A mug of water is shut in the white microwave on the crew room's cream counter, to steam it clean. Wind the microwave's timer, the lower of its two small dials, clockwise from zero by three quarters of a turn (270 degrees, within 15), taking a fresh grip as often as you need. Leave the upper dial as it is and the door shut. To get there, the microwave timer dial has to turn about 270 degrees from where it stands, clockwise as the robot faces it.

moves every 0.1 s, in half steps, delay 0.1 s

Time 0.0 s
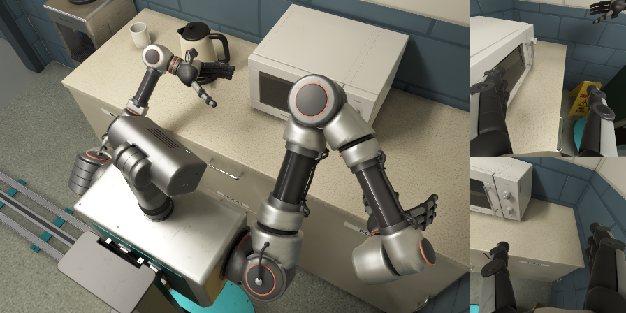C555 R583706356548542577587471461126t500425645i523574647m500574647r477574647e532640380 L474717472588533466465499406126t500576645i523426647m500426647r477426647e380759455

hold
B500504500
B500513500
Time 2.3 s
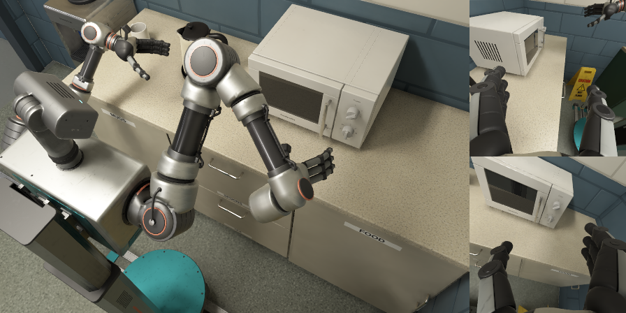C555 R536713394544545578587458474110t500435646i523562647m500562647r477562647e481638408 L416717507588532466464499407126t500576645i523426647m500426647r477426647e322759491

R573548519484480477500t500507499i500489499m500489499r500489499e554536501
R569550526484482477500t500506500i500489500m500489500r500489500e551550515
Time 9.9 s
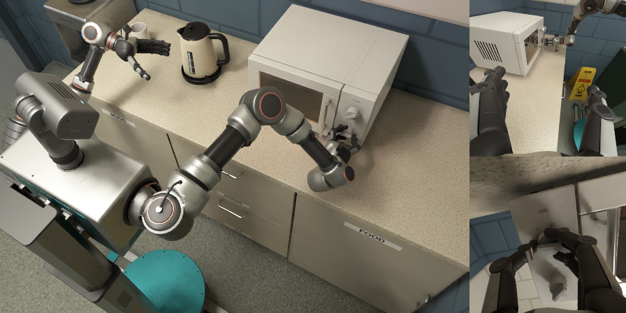C555 R579764453550516585416487552036t500474645i523504641m500528648r477516644e504686421 L416717507588533466464499407126t500576645i523426647m500426647r477426647e322759491

R473490467t500500499i500504501m500503500r500503500
R463488446t500496499i500513502m500506499r500508501
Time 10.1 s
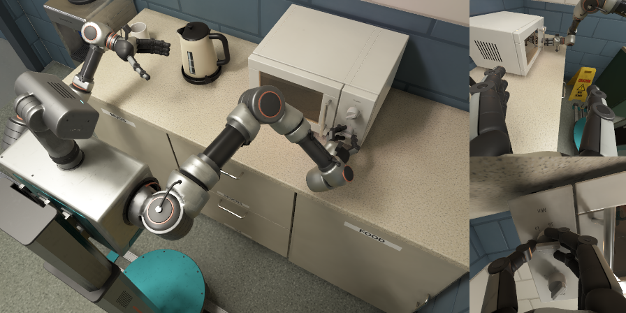C555 R578763451551516585416487553038t500473645i523505641m500528648r477517644e504684421 L416717507588533466464499407126t500576645i523426647m500426647r477426647e322759491

R454486432t500488499i500525504m500510499r500515502
R455486431t500483500i500530504m500514499r500520502
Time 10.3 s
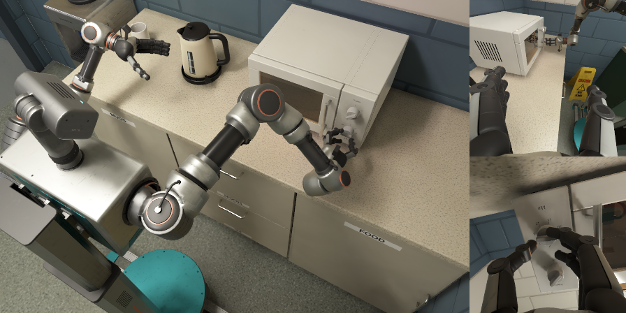C555 R572761442551517585416487553045t500471644i523515643m500533647r477523645e504682420 L416717507588533466464499407126t500576645i523426647m500426647r477426647e322759491

R461488436t500487501i500524503m500510500r500517502
R471492449i500515501m500504500r500511501
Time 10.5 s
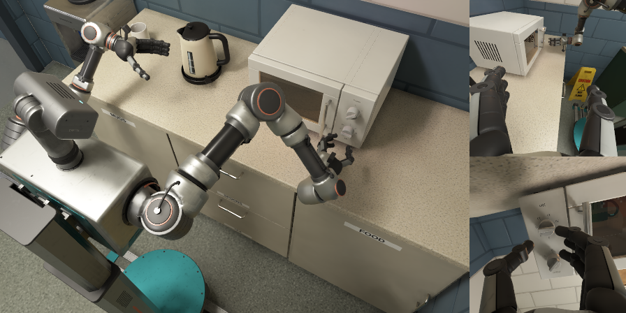C555 R568760435551517585416487553063t500461645i523533646m500541647r477535646e505680419 L416717507588533466464499407126t500576645i523426647m500426647r477426647e322759491

R480494465
R488498483i500504500r500503500
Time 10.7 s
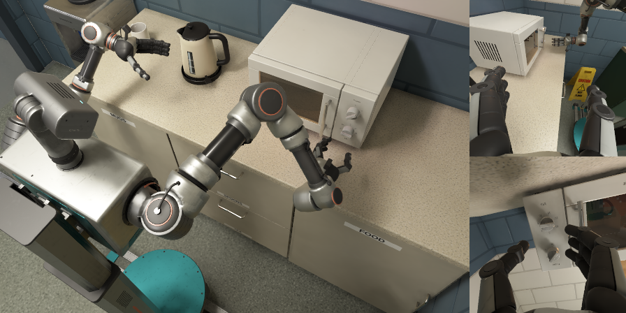C555 R565759431551517585416487553066t500458645i523539646m500542647r477539646e506680418 L416717506588533466464499407126t500576645i523426647m500426647r477426647e322759491

R497500494
hold
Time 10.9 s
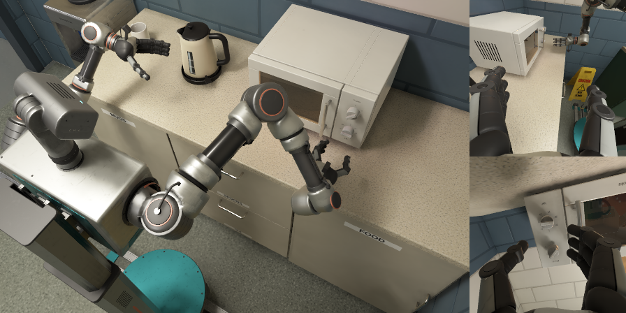C555 R565759430551517585416487553066t500458645i523540646m500541647r477540646e506680417 L416717507588533466464499407126t500576645i523426647m500426647r477426647e322759491

hold
hold
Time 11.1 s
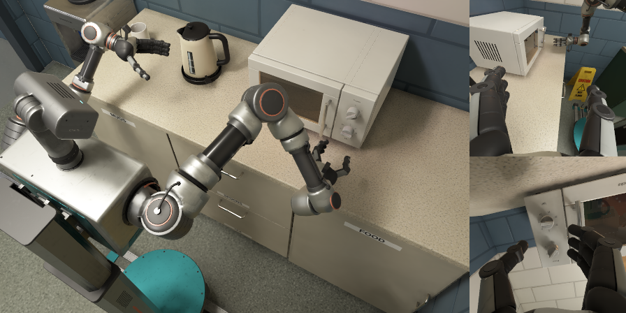C555 R565759430551517585416487553066t500458645i523541646m500541647r477541646e506680417 L416717507588533466464499407126t500576645i523426647m500426647r477426647e322759491

hold
hold
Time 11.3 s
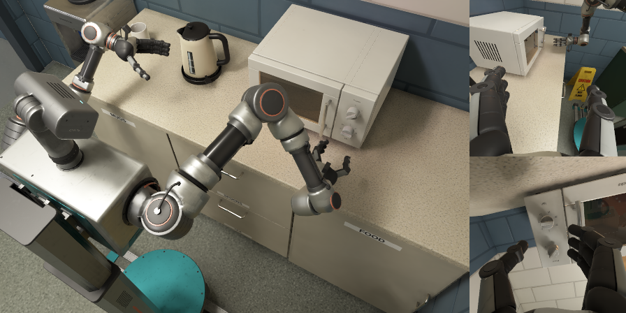C555 R565759430551516585416487553066t500458645i523541646m500541647r477541646e506680417 L416717507588533466464499407126t500576645i523426647m500426647r477426647e322759491

hold
hold
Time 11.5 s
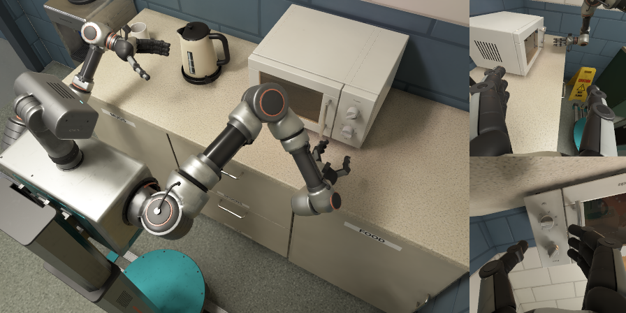C555 R565759430551516585416487553066t500458645i523541646m500541647r477541646e506680417 L416717507588533466464499407126t500576645i523426647m500426647r477426647e322759491

hold
hold
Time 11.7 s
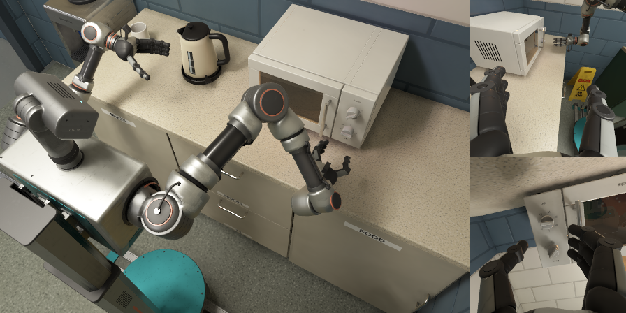C555 R565759430551516585416487553066t500458645i523541646m500541647r477541646e506680417 L416717507588533466464499407126t500576645i523426647m500426647r477426647e322759491

hold
hold
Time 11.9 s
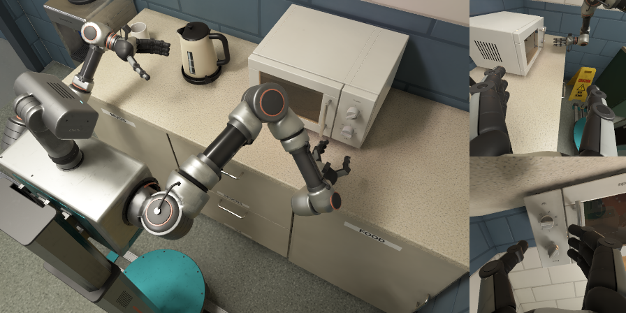C555 R565759430551516585416487553066t500458645i523541646m500541647r477541646e506680417 L416717507588533466464499407126t500576645i523426647m500426647r477426647e322759491

hold
hold
